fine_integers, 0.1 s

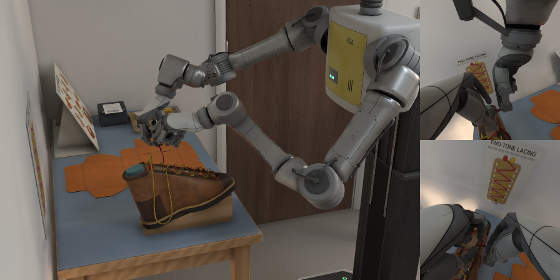R 696 -51 254, -18 32 -93, 98 0 -19, 0, tips 19 44 123, 19 58 124, 7 48 70, -11 46 62. L 690 -23 270, 39 -36 -85, -91 -1 -42, 4, tips 17 -36 122, 19 -66 123, 7 -47 80, -11 -43 72. Base. Camera 941 1406 935, -24 -88 -41, -96 27 -2
69629,-5105,25433,-19974,-19330,-1327,0,1852,4387,12256,1926,5822,12394,708,4757,6986,-1068,4573,6195,68983,-2264,26985,-20258,21770,-8531,428,1726,-3594,12222,1858,-6572,12346,710,-4711,7987,-1068,-4326,7158,0,0,0

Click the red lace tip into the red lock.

69635,-5085,25390,-19973,-19331,-1320,0,1752,4887,12055,1986,5432,12205,700,4764,6963,-1070,4569,6204,69021,-2282,26891,-20266,21748,-8705,462,1710,-3507,12218,1855,-6558,12339,705,-4650,7978,-1067,-4326,7167,-1,-3,0
